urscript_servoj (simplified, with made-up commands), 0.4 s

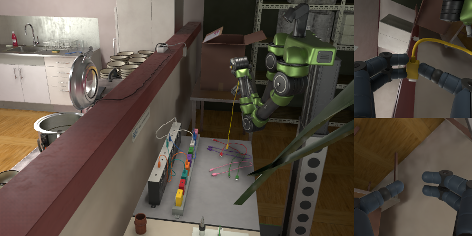R joints 61 11 122 -25 -98 -113, 302 -658 290, 36 -20 -91, 64 76 9, 26, tips 0 -22 130, 12 21 130, -12 21 131. L joints -57 32 125 25 -108 6, 341 -337 592, 25 -97 0, -24 -6 -97, 11, tips 0 14 127, 12 -14 131, -12 -14 130. Torso joints 717. Base. Camera 362 1750 1097, 15 -91 -39, -99 -17 1
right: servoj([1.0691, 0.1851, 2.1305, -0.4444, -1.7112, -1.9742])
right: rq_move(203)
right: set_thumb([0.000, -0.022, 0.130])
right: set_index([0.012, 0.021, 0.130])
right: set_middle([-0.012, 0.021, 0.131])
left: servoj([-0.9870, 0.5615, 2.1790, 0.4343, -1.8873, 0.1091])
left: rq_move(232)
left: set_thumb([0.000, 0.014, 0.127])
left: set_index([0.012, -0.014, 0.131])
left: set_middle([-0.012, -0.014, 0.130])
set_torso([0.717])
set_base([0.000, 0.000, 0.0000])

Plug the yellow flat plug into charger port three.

right: servoj([1.0694, 0.1844, 2.1324, -0.4440, -1.7118, -1.9747])
left: servoj([-0.9734, 0.6603, 2.1615, 0.4581, -1.8700, 0.0188])
left: rq_move(255)
left: set_thumb([0.000, 0.002, 0.121])
left: set_index([0.012, 0.000, 0.122])
left: set_middle([-0.012, -0.002, 0.123])
set_base([0.000, 0.000, 0.0001])
